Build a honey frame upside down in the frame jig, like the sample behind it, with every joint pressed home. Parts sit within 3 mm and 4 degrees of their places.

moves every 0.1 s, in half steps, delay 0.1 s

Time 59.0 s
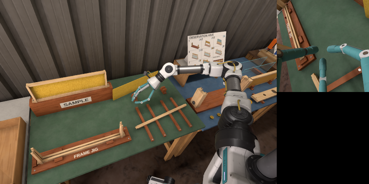C546 R513687411433566466547573550021t500483699i515508700m485509699e649626424

R510476582448554463500
R510476582450554463500
R510478582450554463500
R508478582452554463500
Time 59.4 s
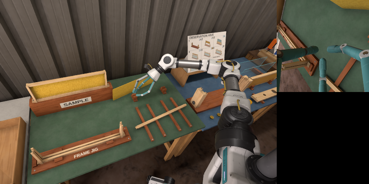C546 R515684425437570465571570511021t500483699i515508700m485509699e646626425

R508480582452556463500
R508482582454556462500
R508484582454558462500
R506486584454558460500e446498515
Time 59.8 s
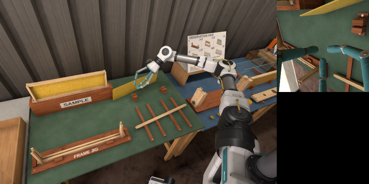C546 R516682438441573464581551471021t500483699i515508700m485509699e640627427

R506488584455558460500
R505490589458558461500
R506498593460556463500
R508514592468546470500
